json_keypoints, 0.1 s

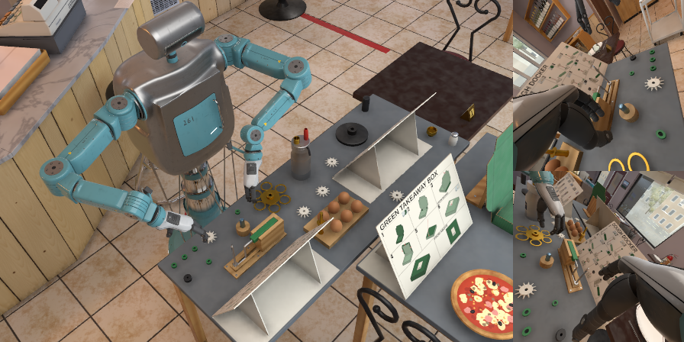R 454 -336 236, -6 9 -99, 78 63 1, 96, tips 15 -12 123, 21 106 124, 4 106 126. L 425 -32 147, 0 0 -100, -70 71 0, 30, tips 15 -24 124, 21 -69 125, 4 -70 125. Base. Camera 1312 -735 1486, -52 43 -73, 70 71 -7
{"right": {"points": [461.5, -347.0, 355.4, 408.6, -372.1, 235.6, 498.9, -299.3, 236.7], "thumb": [15.1, -12.4, 122.9], "index": [21.4, 106.4, 123.9], "middle": [4.2, 106.4, 125.6]}, "left": {"points": [424.6, -32.7, 266.9, 407.2, -14.7, 146.9, 442.5, -50.2, 146.9], "thumb": [15.4, -24.3, 124.1], "index": [21.2, -69.1, 124.9], "middle": [4.2, -69.7, 125.1]}, "base": [0.0, 0.0, 0.000]}

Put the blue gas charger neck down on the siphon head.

{"right": {"points": [454.0, -372.9, 360.9, 408.4, -408.0, 240.6, 497.1, -333.3, 241.1], "thumb": [15.1, -12.5, 123.2], "index": [21.4, 106.4, 124.4], "middle": [4.3, 106.6, 125.5]}, "left": {"points": [428.7, -78.7, 241.5, 411.5, -61.9, 121.3, 446.7, -97.3, 121.7], "thumb": [15.5, -23.7, 124.1], "index": [21.2, -68.9, 124.9], "middle": [4.6, -70.3, 124.9]}}
